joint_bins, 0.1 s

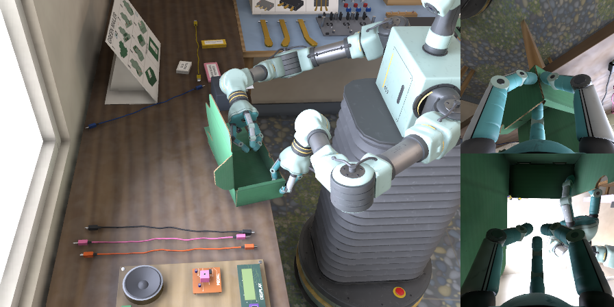R joints 60 19 -56 77 -83 74 33, 530 88 941, -17 94 -31, -90 -2 44, 14, tips 0 -16 147, 12 7 146, -13 7 146. L joints 90 39 -103 128 -144 100 146, 437 162 837, 25 5 -97, 8 99 8, 6, tips 0 14 142, 8 -4 142, -8 -4 141. Torso joints 305. Base. Camera 692 1113 1892, -7 -72 -69, -100 7 3

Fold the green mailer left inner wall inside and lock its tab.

128 117 125 120 126 122 130 28 128 128 128 128 128 128 128 128 128 128 128 128 128 128 128 128 0 128 129 128 130 127 129 127 127 129 128 128 128 128
